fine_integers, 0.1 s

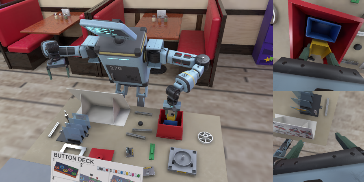R 375 -372 346, 16 7 -98, 42 -91 0, 110. L 363 418 104, 2 0 -100, 3 -100 0, 49. Base. Camera 1412 492 1074, -78 -23 -58, -25 97 -5
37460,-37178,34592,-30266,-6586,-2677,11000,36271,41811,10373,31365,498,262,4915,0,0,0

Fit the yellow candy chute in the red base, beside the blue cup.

37451,-37182,34592,-30267,-6586,-2677,11000,36189,41769,8602,31366,507,299,3946,-2,7,3
